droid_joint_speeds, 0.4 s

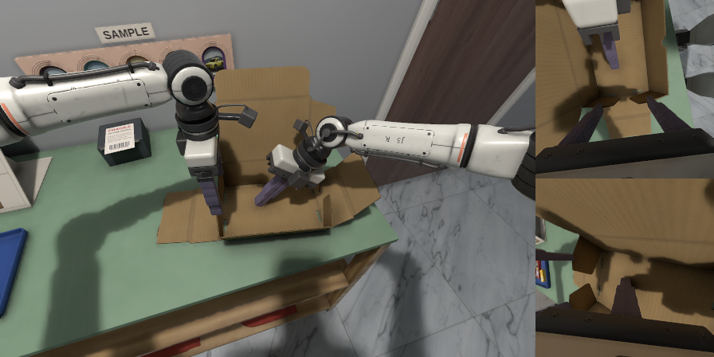R joints 77 27 -100 79 -69 48 -146, 500 3 776, -3 58 -81, 6 -81 -58, 0. L joints 87 26 -92 90 88 -87 -22, 479 99 854, -1 0 -100, -100 -7 1, 101. Torso joints 320. Base. Head -2 50. Camera 142 -4 1285, 65 -2 -76, -4 -100 0

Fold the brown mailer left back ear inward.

[0.00, 0.00, 0.00, 0.00, 0.00, 0.00, 0.00, 1.00, -0.03, -0.03, 0.00, -0.10, -0.01, 0.02, -0.07, 0.66, 0.001, 0.000, 0.000, 0.000, 0.00, 0.00]
